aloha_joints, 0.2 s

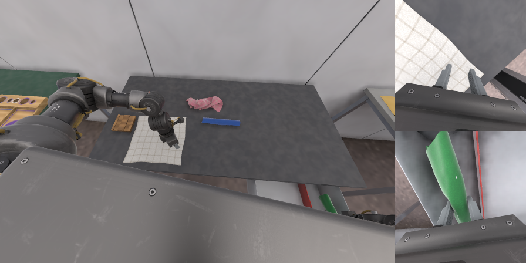R joints 47 79 -123 84 -15 -9 -92, 198 -667 740, 2 -12 -99, -14 98 -12, 32. L joints 66 38 -96 118 -69 -26 112, 386 191 872, 2 -17 -99, -78 -61 9, 40. Torso joints 844. Base. Head 12 60. Camera 116 12 1523, 49 10 -87, 21 -98 0
[1.149, 0.667, -1.683, 2.057, -1.197, -0.445, 1.952, 0.37, 0.827, 1.376, -2.144, 1.468, -0.254, -0.158, -1.597, 0.29, 0.844, 0.000, 0.000, 0.000, 0.210, 1.048]

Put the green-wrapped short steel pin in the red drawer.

[1.147, 0.670, -1.683, 2.057, -1.194, -0.446, 1.949, 0.37, 0.760, 1.304, -2.150, 1.388, -0.193, -0.149, -1.563, 0.20, 0.845, 0.000, 0.000, 0.000, 0.210, 1.048]
